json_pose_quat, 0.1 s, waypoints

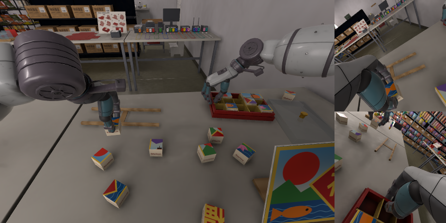R 726 -422 41, 1 0 -100, 44 90 0, 3, tips 21 45 153, 30 67 154, 6 68 154. L 639 29 120, 0 0 -100, -98 20 0, 40, tips 21 -28 153, 30 -88 154, 5 -88 154. Base. Camera 267 -28 430, 73 -25 -63, -33 -94 0
{"right": {"position": [0.726, -0.422, 0.041], "rotation": [0.003, 0.225, 0.974, -0.001], "gripper": 0.003, "thumb": [0.021, 0.045, 0.153], "index": [0.030, 0.067, 0.154], "middle": [0.006, 0.068, 0.154]}, "left": {"position": [0.639, 0.029, 0.120], "rotation": [0.001, 0.632, -0.775, -0.002], "gripper": 0.040, "thumb": [0.021, -0.028, 0.153], "index": [0.030, -0.088, 0.154], "middle": [0.005, -0.088, 0.154]}, "base": [0.000, 0.000, 0.000]}

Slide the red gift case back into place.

{"right": {"position": [0.724, -0.384, 0.042], "rotation": [-0.006, 0.238, 0.971, 0.003], "gripper": 0.000, "thumb": [0.024, 0.064, 0.146], "index": [0.029, 0.056, 0.149], "middle": [0.007, 0.063, 0.151]}, "left": {"position": [0.639, 0.030, 0.119], "rotation": [0.003, 0.632, -0.775, -0.004], "gripper": 0.026, "thumb": [0.022, -0.038, 0.151], "index": [0.030, -0.082, 0.153], "middle": [0.006, -0.085, 0.153]}}
